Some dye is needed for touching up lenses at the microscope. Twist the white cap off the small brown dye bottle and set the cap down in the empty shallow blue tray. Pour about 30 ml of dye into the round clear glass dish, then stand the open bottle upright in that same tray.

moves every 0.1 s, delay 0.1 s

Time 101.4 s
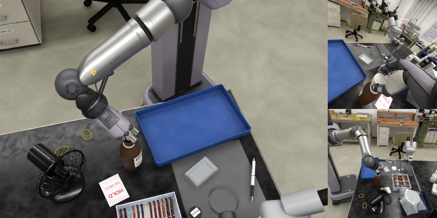C555 R482677355525594524567501425025t512520604i520556605m505558605r492536547e507615403

R530514547500526498500t503527491i498487496m500487495r500501499
R530528548500528499500t503531488i498485495m500486494
R529539546500528499500t503534486i498483494m499484493
R527547543501527500500t503535485m499483493
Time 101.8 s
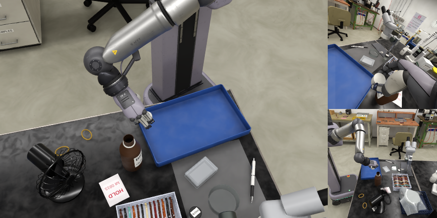C555 R492683369533593514542499409025t514519604i519556605m506558605r492537546e522607407

R526551541501526500500
R522551536501523500500t502532487i499484494m500485493
R518548530501520500500t501525491i500488496m500488495
R511543520501514500500e502522490
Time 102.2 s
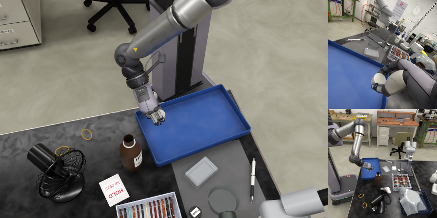C555 R500700382536593504513499401025t514519604i519556605m505558605r492537546e530608409

R506537511501510500500i499487496m500488496
R503529504t500526492
R501522501
R501514500
